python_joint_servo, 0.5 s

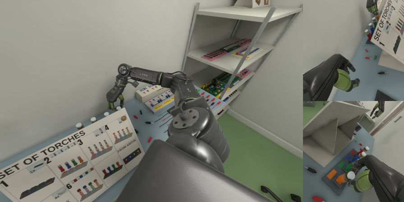R joints 49 65 -47 85 -73 77 115, 462 -349 137, -1 0 -100, 25 97 0, 20, tips 16 28 124, 24 65 126, 6 62 124, -10 41 61, -22 40 54. L joints 97 49 -97 84 113 -56 -31, 556 195 232, 0 0 -100, -50 87 0, 13, tips 15 -27 124, 15 -66 125, 7 -44 74, -10 -40 66, -21 -39 60. Torso joints 469. Base. Head -59 44. Camera 66 -71 622, 37 -62 -70, -86 -51 0
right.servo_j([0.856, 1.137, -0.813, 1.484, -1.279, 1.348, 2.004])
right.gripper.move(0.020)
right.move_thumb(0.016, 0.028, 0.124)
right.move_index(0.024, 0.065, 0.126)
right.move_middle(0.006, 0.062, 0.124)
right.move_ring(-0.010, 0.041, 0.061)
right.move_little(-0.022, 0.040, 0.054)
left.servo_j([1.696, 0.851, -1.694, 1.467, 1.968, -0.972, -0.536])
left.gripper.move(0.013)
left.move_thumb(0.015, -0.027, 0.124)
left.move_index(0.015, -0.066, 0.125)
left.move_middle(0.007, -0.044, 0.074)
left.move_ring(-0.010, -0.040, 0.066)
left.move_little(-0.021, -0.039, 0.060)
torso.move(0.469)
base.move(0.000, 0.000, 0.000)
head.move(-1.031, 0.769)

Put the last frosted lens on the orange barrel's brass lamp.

right.servo_j([0.872, 1.143, -0.809, 1.490, -1.272, 1.372, 2.010])
right.gripper.move(0.040)
right.move_thumb(0.016, 0.016, 0.124)
right.move_index(0.024, 0.076, 0.126)
right.move_middle(0.006, 0.075, 0.125)
right.move_little(-0.022, 0.040, 0.055)
left.gripper.move(0.012)
left.move_thumb(0.016, -0.027, 0.124)
head.move(-1.029, 0.769)
